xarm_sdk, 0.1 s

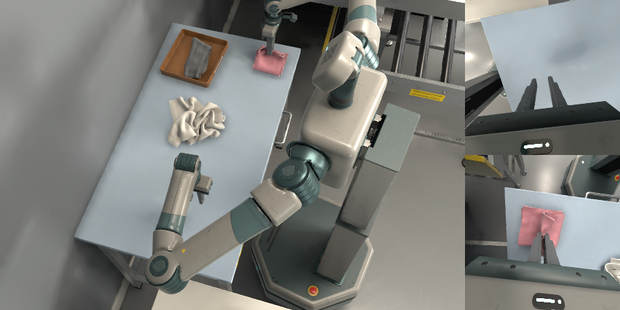R 476 -495 930, -2 10 -100, -13 99 10, 7. L 414 272 991, 0 0 -100, 99 17 0, 30. Base. Camera -71 810 2609, 24 -41 -88, -89 -45 -4
right.set_servo_cartesian([475.9, -495.2, 929.5, 174.4, -0.2, -172.3])
right.set_gripper_position(43)
left.set_servo_cartesian([413.9, 271.6, 991.4, -180.0, -0.1, 99.6])
left.set_gripper_position(200)
base.move(0.0, 0.0, 0.0)

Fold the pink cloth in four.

right.set_servo_cartesian([480.7, -533.3, 897.3, 171.4, 0.0, -172.8])
right.set_gripper_position(1)
left.set_servo_cartesian([413.7, 271.9, 991.4, -180.0, 0.0, 99.6])
